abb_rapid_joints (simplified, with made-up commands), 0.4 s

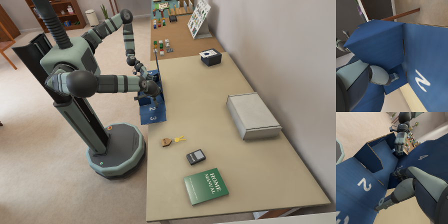R joints 123 43 38 107 15 -26 -108, 474 -142 839, 11 5 -99, 4 100 5, 81, tips 13 -10 103, 17 89 104, 4 90 105, -10 92 102. L joints 114 28 9 132 -49 39 -161, 459 108 810, 82 5 -56, -5 100 2, 0, tips 13 -34 104, 17 -45 105, 3 -42 104, -10 -41 100. Torso joints 640. Base. Camera 549 -845 1462, -2 69 -72, 99 -7 -9
T_ROB_R: MoveAbsJ [122.5,43.4,37.8,106.5,15.1,-26.0,-107.7], v10, fine, tool0;
T_ROB_R: g_MoveTo 80.6;
T_ROB_R: Set_thumb [12.7,-10.0,103.4];
T_ROB_R: Set_index [17.5,88.9,104.2];
T_ROB_R: Set_middle [3.7,89.6,104.9];
T_ROB_R: Set_ring [-9.6,92.1,101.6];
T_ROB_L: MoveAbsJ [114.1,28.1,8.8,132.3,-48.9,39.2,-161.1], v10, fine, tool0;
T_ROB_L: g_MoveTo 0.0;
T_ROB_L: Set_thumb [13.2,-34.5,103.8];
T_ROB_L: Set_index [17.5,-45.0,105.3];
T_ROB_L: Set_middle [2.5,-42.3,104.0];
T_ROB_L: Set_ring [-10.3,-41.3,100.2];
Set_torso [639.5];
Set_base [0.0,0.0,0.0];

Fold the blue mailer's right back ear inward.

T_ROB_R: MoveAbsJ [135.3,59.0,32.1,112.9,23.2,-36.1,-109.2], v300, fine, tool0;
T_ROB_R: Set_thumb [12.7,-9.7,103.5];
T_ROB_R: Set_index [17.4,88.9,104.2];
T_ROB_R: Set_middle [3.6,90.0,105.1];
T_ROB_R: Set_ring [-10.9,91.1,101.9];
T_ROB_L: MoveAbsJ [111.9,28.6,9.2,131.3,-50.7,38.3,-164.2], v30, fine, tool0;
T_ROB_L: Set_thumb [17.8,-67.2,84.0];
T_ROB_L: Set_index [15.9,-24.0,94.1];
T_ROB_L: Set_middle [3.9,-34.8,99.4];
T_ROB_L: Set_ring [-10.2,-41.0,99.8];
Set_torso [638.3];
Set_base [0.1,-0.2,0.0];
